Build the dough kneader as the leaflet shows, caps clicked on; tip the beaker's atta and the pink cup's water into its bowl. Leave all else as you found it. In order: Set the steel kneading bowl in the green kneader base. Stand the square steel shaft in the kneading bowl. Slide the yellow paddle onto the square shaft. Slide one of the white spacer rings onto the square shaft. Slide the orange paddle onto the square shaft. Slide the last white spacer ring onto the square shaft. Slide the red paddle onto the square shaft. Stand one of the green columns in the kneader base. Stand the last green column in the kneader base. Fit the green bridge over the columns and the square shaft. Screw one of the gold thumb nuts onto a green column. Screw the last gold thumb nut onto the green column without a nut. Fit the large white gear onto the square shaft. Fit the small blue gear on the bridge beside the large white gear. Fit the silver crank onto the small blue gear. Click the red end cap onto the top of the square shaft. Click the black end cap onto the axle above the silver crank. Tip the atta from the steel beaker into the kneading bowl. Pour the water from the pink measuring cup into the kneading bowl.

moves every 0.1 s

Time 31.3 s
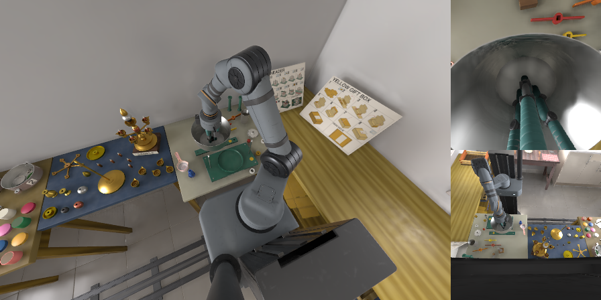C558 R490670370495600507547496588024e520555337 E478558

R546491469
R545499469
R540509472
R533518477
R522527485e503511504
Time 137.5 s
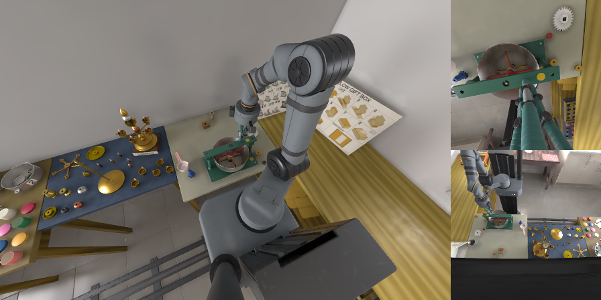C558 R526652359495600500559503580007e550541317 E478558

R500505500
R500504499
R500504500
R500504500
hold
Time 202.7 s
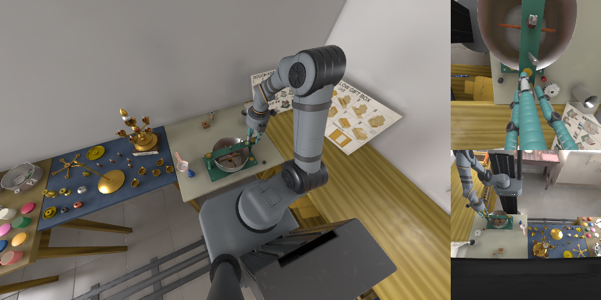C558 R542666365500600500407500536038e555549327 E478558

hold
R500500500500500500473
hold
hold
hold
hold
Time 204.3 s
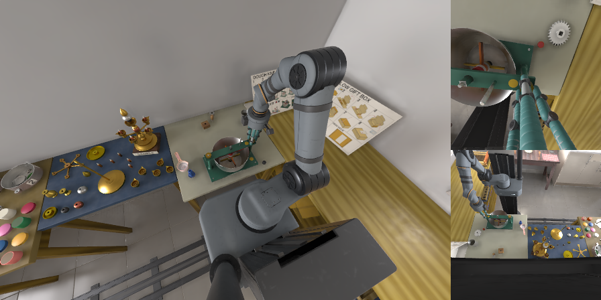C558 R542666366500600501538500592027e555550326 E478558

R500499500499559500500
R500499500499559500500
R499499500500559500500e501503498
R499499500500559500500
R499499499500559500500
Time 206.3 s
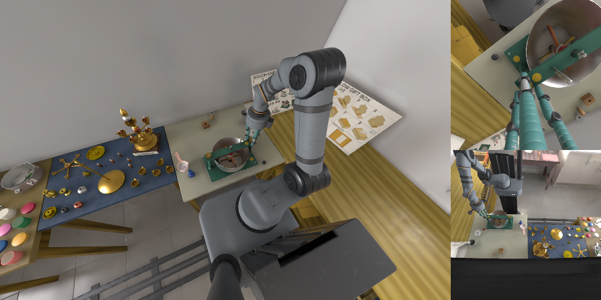C558 R542666366500600500414500449039e556550326 E478558

R500500500500500500500
R500500500500487500500
R500500500500463500500e501501498
R500500500500446500500
R500500499500442500500
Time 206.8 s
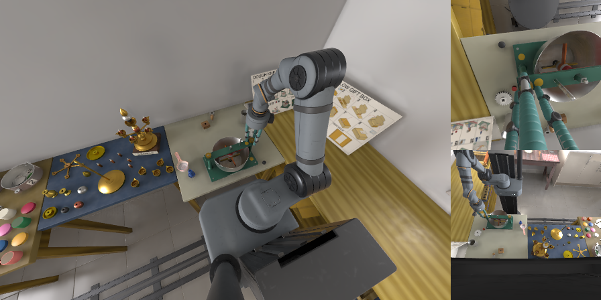C558 R542666366500600500457500410039e556550326 E478558

R500500500500441500500
R500500500500440500500
R500500500500441500500
R500500500500441500500
R500500500500440500500e501502499
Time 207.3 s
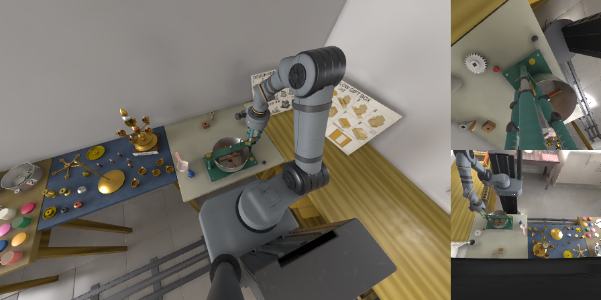C558 R542666366500600500563500422039e555549326 E478558

R500500500500440500500
R501500500500441500500
R500500500500441500500
R499500500499441500500
R500500500499440500500
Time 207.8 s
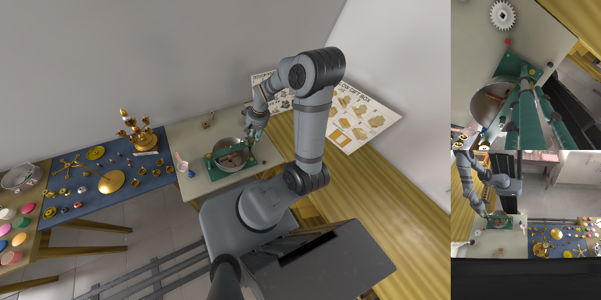C558 R542666365500600500597500522039e555550326 E478558

R501500500500441500500
R500500500500441500500
R500500500500441500500e501501498
R500500500500441500500
R500500500500441500500
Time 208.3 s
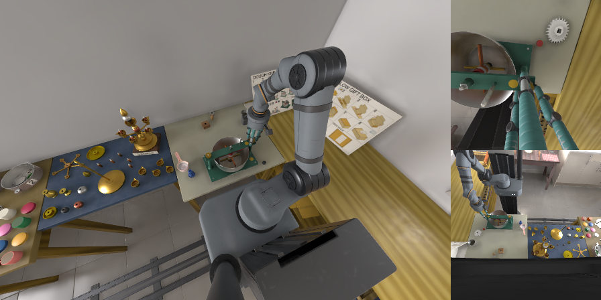C558 R542666366500600500522500597039e555550326 E478558

R500500500500440500500
R500500500500441500500
R500500500500441500500
R500500500500441500500
R500500500500441500500
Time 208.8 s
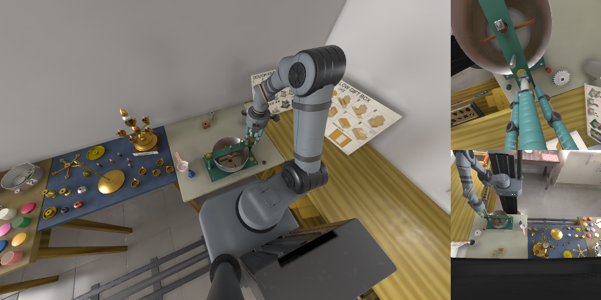C558 R542666365499600500422499563039e555549327 E478558

R500500500500454500473e501502499
R500500500500478499500
R501500500500494500500
hold
R500500500500501500500
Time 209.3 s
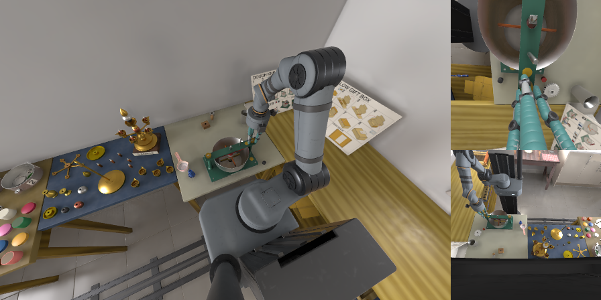C558 R542666366500600500406500535028e556550326 E478558

hold
R500500500500514500500
R500500500500537500500
R500500500500553500500
R499500500500559500500
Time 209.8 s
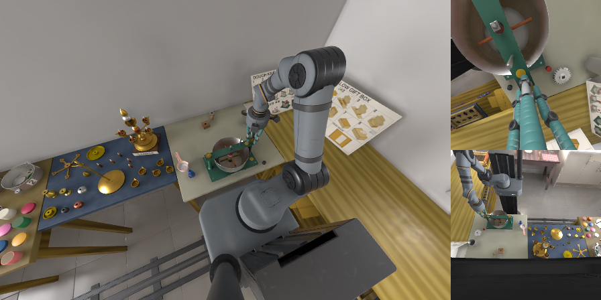C558 R542666366500600500442500581027e555550327 E478558

R499500500500560500500
R499500500500559500500e501502498
R499500500500559500500
R499500500500560500500
R499500500500559500500
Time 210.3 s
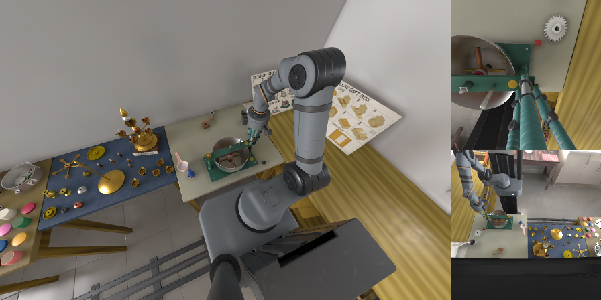C558 R542666366500600500548500588027e555550326 E478558

R499500500500559500500
R499500500500559500500
R499500500500560500500
R499500500500560500500e501503498
R499500500500559500500
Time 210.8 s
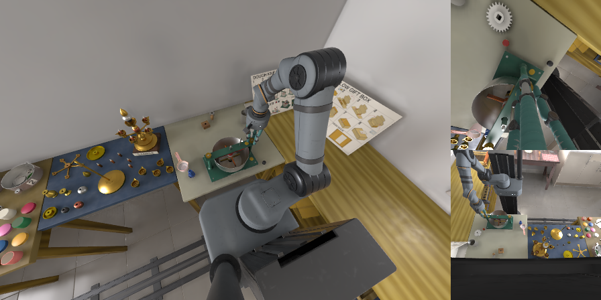C558 R543666365500600500600500495027e556550326 E478558

R499499500500559500500
R499499501500559500500
R499499501500560500500
R499499501500559500500
R499499501500560500500
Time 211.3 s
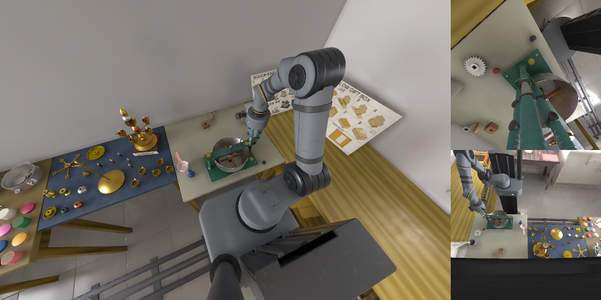C558 R542666365500600500540500408028e555550326 E478558

R499499501501560500500
R500500500501561500500e501502498
R500500500500561500500
R499499500500560500500
R499500501500560500500
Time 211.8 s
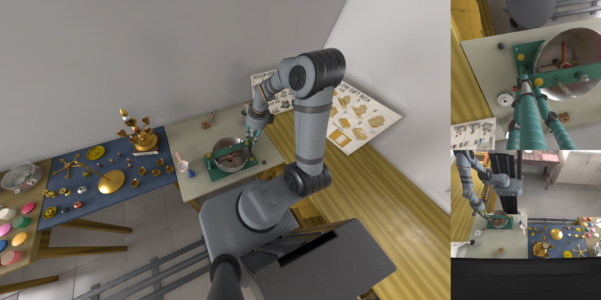C558 R542666366500600500435500424029e556550326 E478558

R500500500500547500500
R499500500500524500500
hold
hold
R499500501500501500513
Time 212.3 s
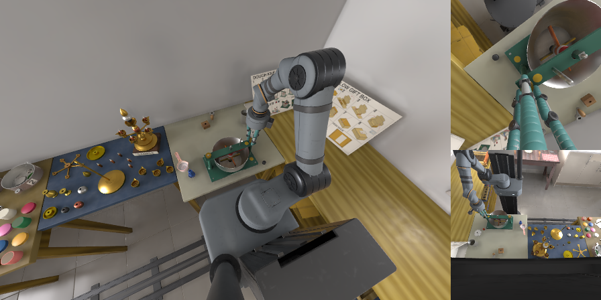C558 R542666365500600500415500448027e556550326 E478558

hold
hold
hold
R500499499
R500497500
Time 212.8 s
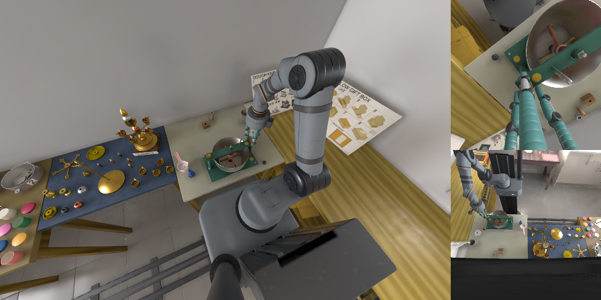C558 R542666366500600500414500449041e556550326 E478558

R500494501500498500540
R501491504500493500540
R502489507500486500540
R503491512500479500540
R504495516500472500540
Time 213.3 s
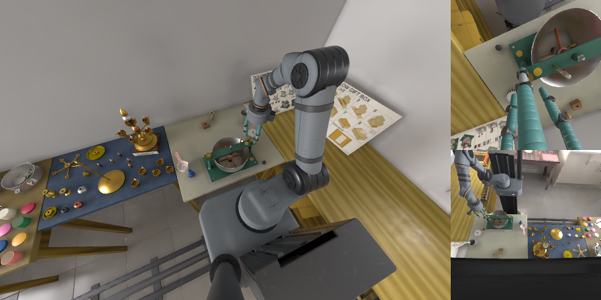C558 R543661370500600500430500428065e556549326 E478558

R505500518500468500533
R505503519500466500500e502509511
R505506519500466500500
R505507518500466500500
R504508519500466500500
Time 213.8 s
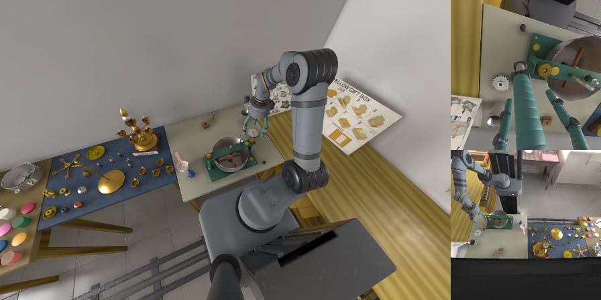C558 R546664380500600499487499401094e557553334 E478558

R504508520501466500500
R505508519501466500500
R505508518501466500500
R505511519501466500500
R504514519501466500500
